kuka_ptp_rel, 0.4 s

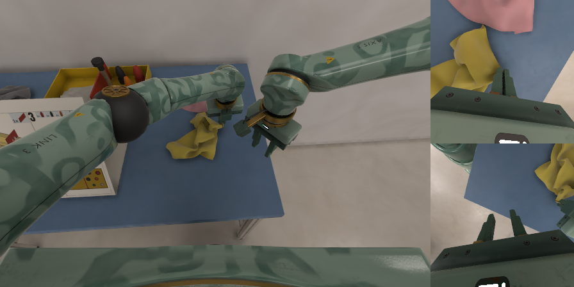R joints 105 31 -119 117 -112 76 -71, 377 -123 161, -1 0 -100, 73 69 0, 33. L joints 74 -10 -99 37 93 -78 -94, 563 -26 45, 19 4 -98, 16 -99 0, 3. Torso joints 419. Base. Head 0 57. Camera 111 0 592, 54 0 -84, 0 -100 0

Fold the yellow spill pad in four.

R: PTP_REL {A1 -0.04, A2 -0.05, A3 -0.03, A4 0.00, A5 -0.05, A6 -0.01, A7 0.08}
L: PTP_REL {A1 -2.37, A2 -6.04, A3 0.83, A4 -10.60, A5 0.34, A6 0.67, A7 -5.79}
L: GRIP(4.1)
